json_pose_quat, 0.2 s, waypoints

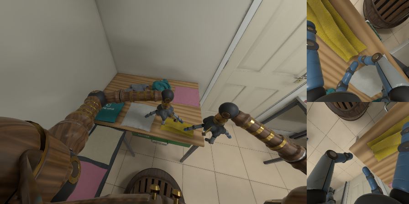R 473 -295 902, 0 0 -100, 100 1 0, 51, tips 0 -35 179, 146 0 157, 0 35 178, -146 0 158. L 549 12 871, 0 1 -100, -100 -1 0, 3, tips 0 12 175, 143 0 160, 0 -11 174, -144 0 159. Base. Head 11 49. Camera 113 13 1593, 64 12 -76, 18 -98 0
{"right": {"position": [0.473, -0.295, 0.902], "rotation": [0.001, -0.705, -0.709, 0.000], "gripper": 0.051, "thumb": [0.000, -0.035, 0.179], "index": [0.146, 0.000, 0.157], "middle": [0.000, 0.035, 0.178], "ring": [-0.146, 0.000, 0.158]}, "left": {"position": [0.549, 0.012, 0.871], "rotation": [0.001, -0.711, 0.703, 0.004], "gripper": 0.003, "thumb": [0.000, 0.012, 0.175], "index": [0.143, 0.000, 0.160], "middle": [0.000, -0.011, 0.174], "ring": [-0.144, 0.000, 0.159]}, "base": [0.000, 0.000, 0.000], "head": [0.184, 0.855]}

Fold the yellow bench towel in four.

{"right": {"position": [0.476, -0.317, 0.904], "rotation": [0.001, -0.730, -0.684, 0.000], "thumb": [0.000, -0.036, 0.178], "middle": [0.000, 0.036, 0.179], "ring": [-0.145, 0.000, 0.159]}, "left": {"position": [0.566, -0.015, 0.865], "rotation": [-0.002, -0.686, 0.728, 0.001], "gripper": 0.004, "thumb": [0.000, 0.010, 0.175], "index": [0.142, 0.000, 0.161], "middle": [0.000, -0.008, 0.173], "ring": [-0.143, 0.000, 0.160]}}
